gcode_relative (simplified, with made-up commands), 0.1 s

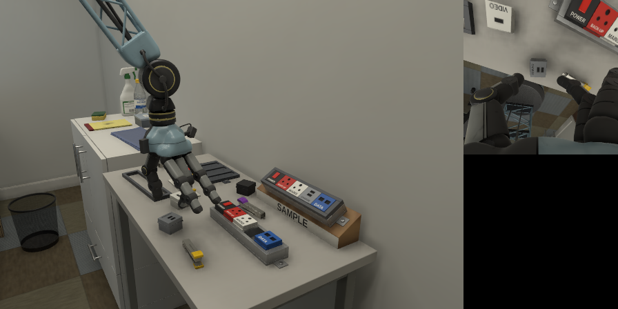R 690 -88 94, 0 -3 -100, 16 -99 3, 66, tips 0 -45 176, 30 124 158, 0 43 178, -30 125 156. Camera 288 -789 459, 62 72 -32, 76 -65 -1

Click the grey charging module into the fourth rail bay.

G91 G1 X-0.2 Y0.4 Z-1.6
